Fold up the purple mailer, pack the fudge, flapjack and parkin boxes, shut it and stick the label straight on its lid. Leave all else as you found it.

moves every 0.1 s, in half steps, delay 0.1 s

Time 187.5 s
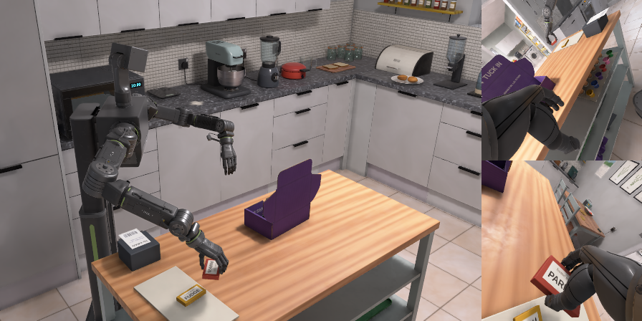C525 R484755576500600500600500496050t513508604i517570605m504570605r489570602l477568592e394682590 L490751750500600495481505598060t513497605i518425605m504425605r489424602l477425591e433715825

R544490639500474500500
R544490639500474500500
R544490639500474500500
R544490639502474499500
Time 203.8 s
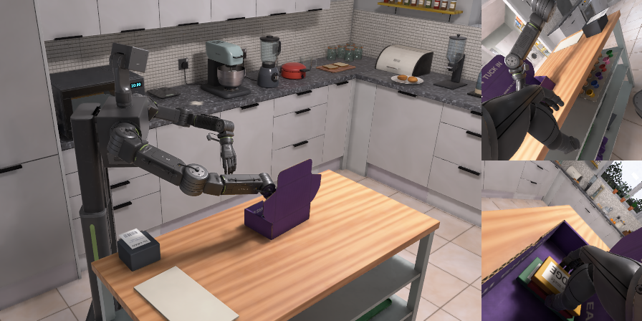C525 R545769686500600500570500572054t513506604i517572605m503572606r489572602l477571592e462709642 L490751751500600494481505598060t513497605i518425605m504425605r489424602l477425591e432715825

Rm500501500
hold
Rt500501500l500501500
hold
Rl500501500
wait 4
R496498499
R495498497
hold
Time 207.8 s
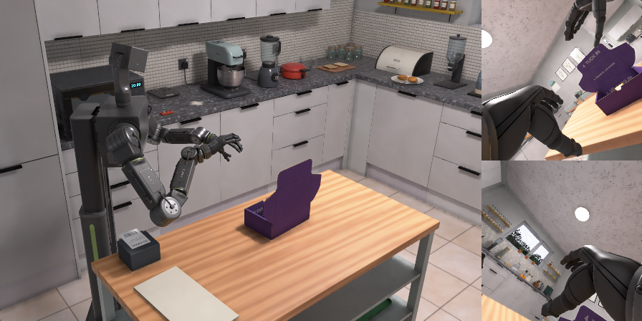C525 R498711724583544535540410518072t512497604i518581606m503581606r489582602l477582589e436739634 L499739764563571468437571531072t512503604i518419606m503418605r489418602l477418589e395738825

hold
R498500499
L498496499
hold
R499500498
hold
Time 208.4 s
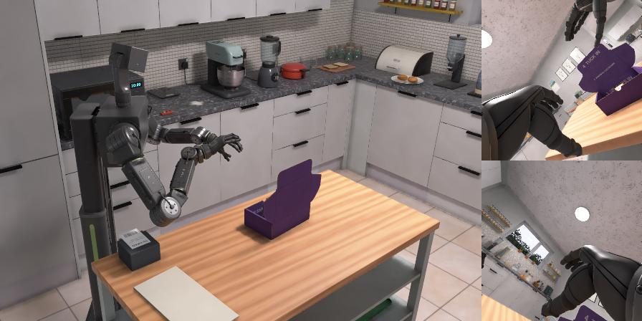C525 R498711723583544535540410518072t512497604i518581606m503581606r489582602l477582589e436739634 L499738764563571468437571532072t512503604i518419606m503418605r489418602l477418589e395738825

hold
B501502497
B504507490
B509514480
L501500502 B514522468
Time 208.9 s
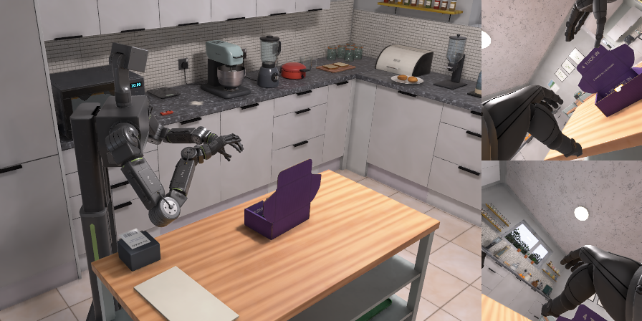C525 R499711722583544534540410517072t512497604i518581606m503581606r489582602l477582589e435739635 L500738763563571467438571533072t512503604i518419606m503418605r489418602l477418589e397738826

B519530457
B523536448
B527541440
B530546433
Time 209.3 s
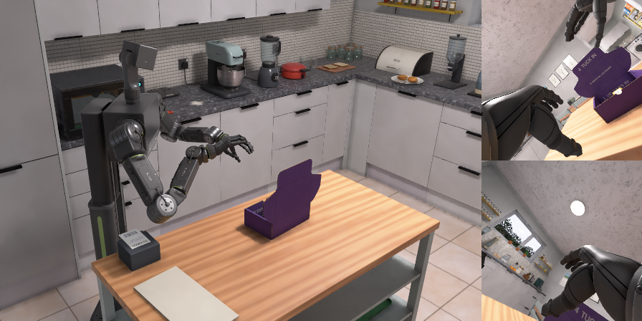C525 R507711719587544523542410511072t512497604i518581606m503581606r489582602l477582589e432739640 L513738759558571459442571541072t512503604i518419606m503418605r489418602l477418589e416738834

R498500499 B533550427
B536552422
B538554419
B538555418
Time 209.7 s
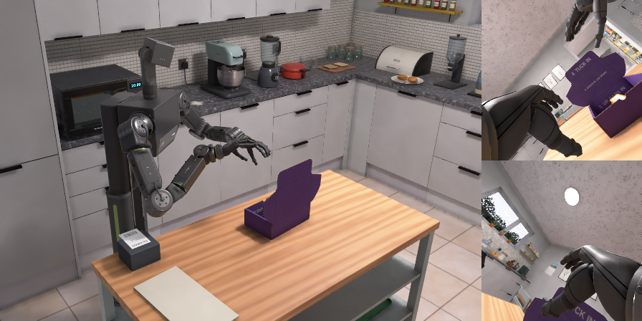C525 R518711712590544503544410502072t512497604i518581606m503581606r489582602l477582589e428739650 L533738749547570447453571552072t512503604i518419606m503418605r489418602l477418589e453738843

B537554419
B536553422
B534551425
B532547430
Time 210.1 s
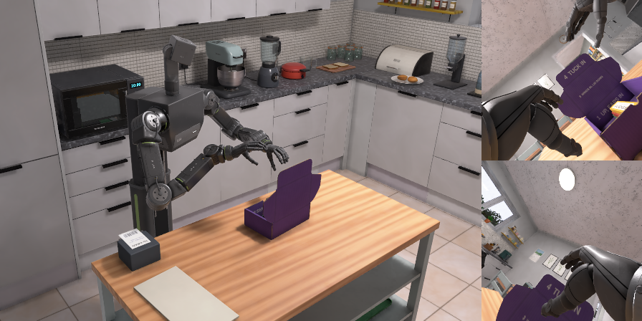C525 R528711701588544482543410492072t512497604i518581606m503581606r489582602l477582589e425739662 L551738734534571438466571562072t512503604i518419606m503418605r489418602l477418589e496738844

B529542437
B525537445
B520532454
B515525464
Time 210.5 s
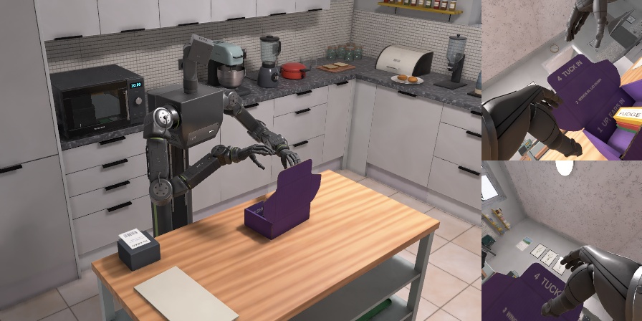C525 R534711691583544467541410484072t512497604i518581606m503581606r489582602l477582589e426739672 L563738720522571433478571567072t512503604i518419606m503418605r489418602l477418589e529738837

B511518475
B506510486
hold
hold
